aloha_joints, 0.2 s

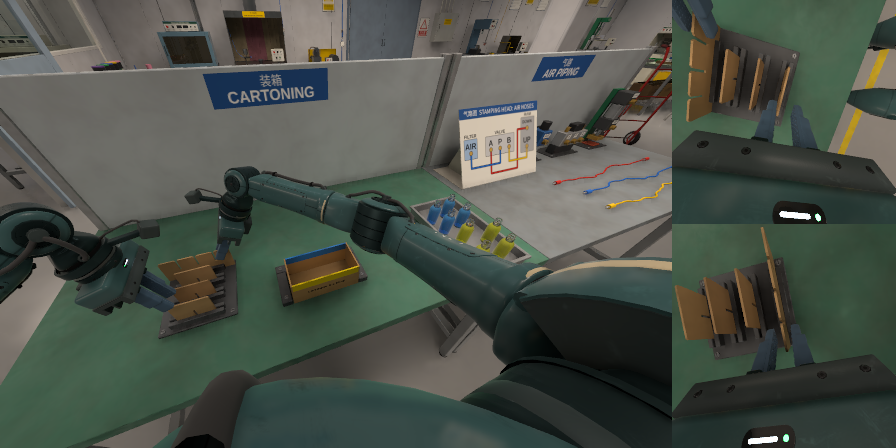R joints 71 0 -68 50 82 -72 134, 576 88 68, 2 49 -87, 100 -5 0, 21. L joints 52 44 -45 107 -101 99 -40, 444 178 108, -1 -29 -96, -100 1 0, 21. Torso joints 361. Base. Head -23 41. Camera 107 -33 497, 69 -29 -66, -39 -92 0
[0.903, 0.765, -0.782, 1.861, -1.759, 1.736, -0.696, 0.19, 1.234, 0.007, -1.181, 0.867, 1.428, -1.253, 2.346, 0.19, 0.361, 0.000, 0.000, 0.000, -0.399, 0.719]

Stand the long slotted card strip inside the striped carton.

[0.903, 0.765, -0.782, 1.861, -1.759, 1.736, -0.696, 0.19, 1.234, 0.007, -1.181, 0.867, 1.428, -1.253, 2.346, 0.01, 0.361, 0.000, 0.000, 0.000, -0.398, 0.719]
